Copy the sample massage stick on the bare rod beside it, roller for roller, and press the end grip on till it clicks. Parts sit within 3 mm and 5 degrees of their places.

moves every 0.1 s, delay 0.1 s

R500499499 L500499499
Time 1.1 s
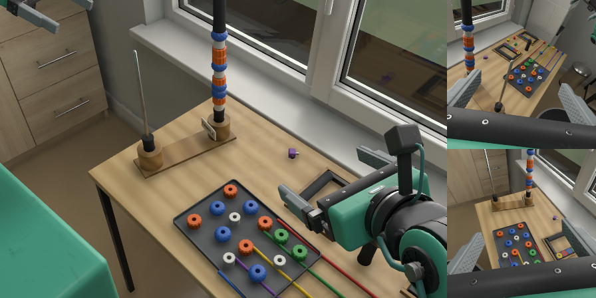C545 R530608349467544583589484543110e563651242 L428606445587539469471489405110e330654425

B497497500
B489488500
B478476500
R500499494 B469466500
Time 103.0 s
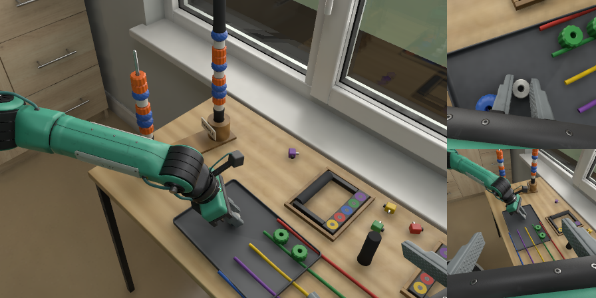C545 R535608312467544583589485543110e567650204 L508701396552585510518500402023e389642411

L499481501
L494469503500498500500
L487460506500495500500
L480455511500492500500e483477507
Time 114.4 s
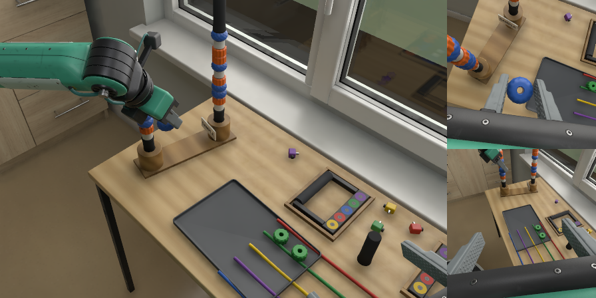C545 R535608312467544583589485543110e568651205 L471644418532585542580500440037e365615414

Re498499499 L473457512500497500500
L473458515e481484495
L474460517500498500500
L475463520500498500500
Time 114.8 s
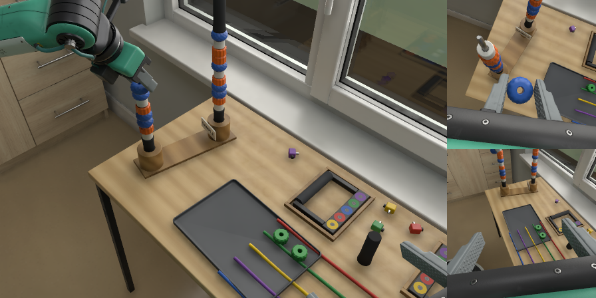C545 R535608312467544583589485543110e567651204 L460626424530585542582500442037e355608412

L477471521
L483481519
L489490515501499500500
L495496508
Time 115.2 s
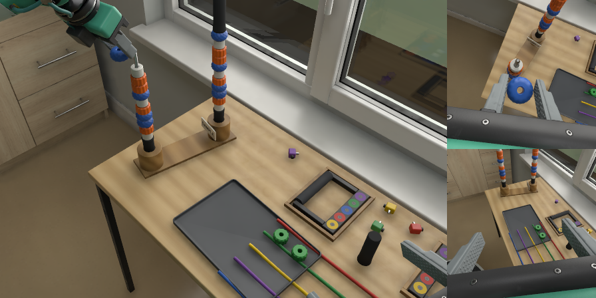C545 R534608312467544583589485543110e567650204 L451616432530585543582500443037e349605409

L498498502
hold
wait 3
L500500499
hold
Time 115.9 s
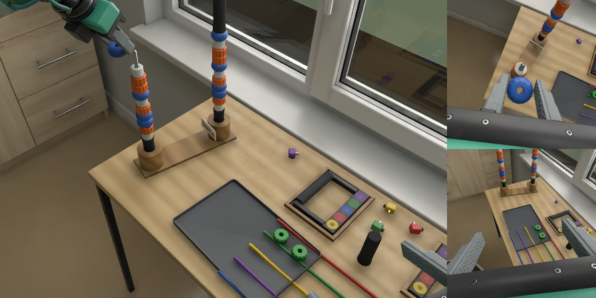C545 R535608312467544583589485543110e567650204 L450615434529585544583500444037e348605409

hold
L500499499
hold
L500499500
L504499506
L509500513
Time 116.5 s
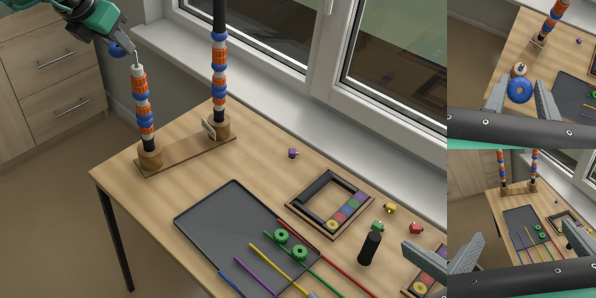C545 R535608312467544583589485543110e567650204 L451615434529585544583500444037e348605409

L511501517
L511502516
L507503511
L503504505
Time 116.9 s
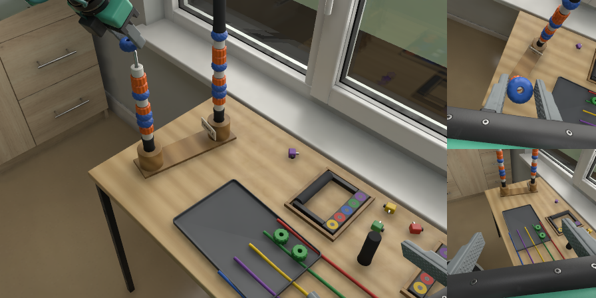C545 R535608313467544583589485543110e567650204 L455616441529585543583500444037e353605411

L501505501
L500507499
L499512499
L499517498
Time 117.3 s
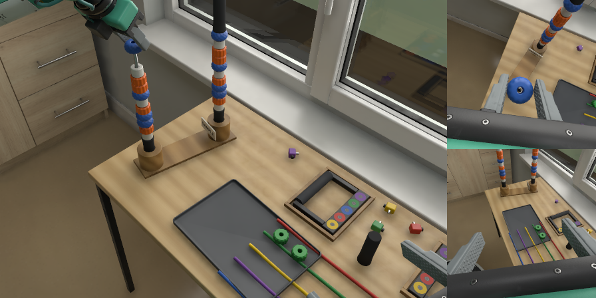C545 R535608312467544583589485543110e567650204 L456619442529585544583500444037e353606411

L499517498
L499515499500500500514
L499509499
hold
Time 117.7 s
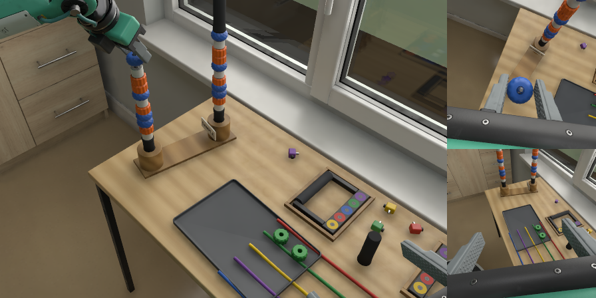C545 R535608312467544583589485543110e567650204 L456626442529585544583500444043e351609410

L499499499
hold
hold
L495496493
L490493484e492493498
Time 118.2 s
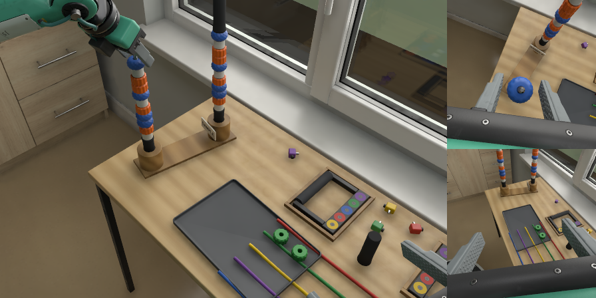C545 R535608312467544583589485543110e567650204 L456627442529585543583500444051e351609410

L486489472
L488488463500501500504
L508497462500503500500
L530508466500505500500
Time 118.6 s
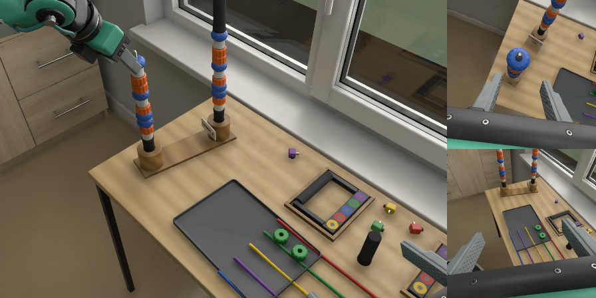C545 R534608312467544583589484543110e567650204 L452623429530585544582500443055e346607408

L544516471499506500500
L548517476500506500500
L549517478500505499500e548506512
L548517479500505499500e547504509
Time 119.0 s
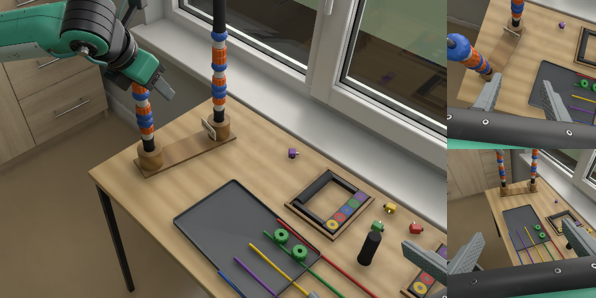C545 R535608313467544583589485543110e567650204 L471630417533585541577500436055e362609414

L548517479500506499500
L548517479501506499500
L548518479501506499500
L548517479500506499500
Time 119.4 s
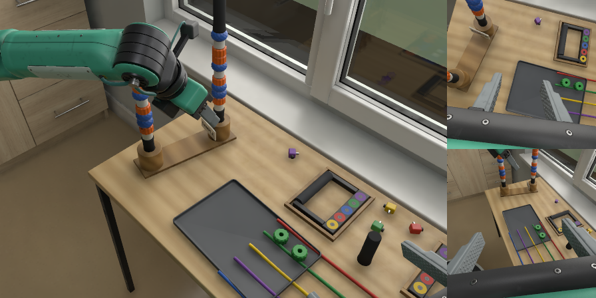C545 R535608312467544583589485543110e567650204 L492638408537584538572500430055e382612417

L547517479500506500500
L547517479501505499500
L547517480501505499500
L547518480500506499500e543506490
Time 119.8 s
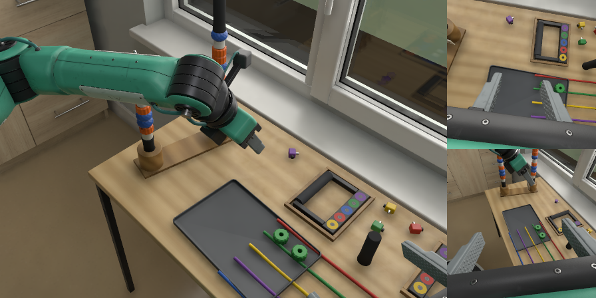C545 R535608312467544583589485543110e567650204 L513646399541584536566500425055e403616416

L547517480500506499500e542506488
L548516480500506499500
L548517479500506499500
L547517480501505499500
